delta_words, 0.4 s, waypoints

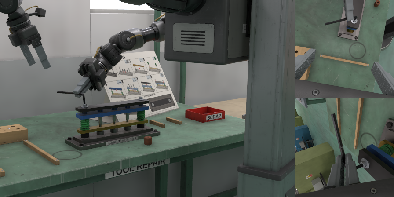R -230 256 1437, -43 52 -74, 25 85 46, 5. L -339 149 1353, 33 91 24, 59 0 -81, 110. Base. Camera 1293, 0 19 98, 100 -1 0

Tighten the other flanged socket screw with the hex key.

R left 3 down 4 near 4 tipnear 2 ccw 13 tipleft 1 close 5 L left 1 down 1 near 1
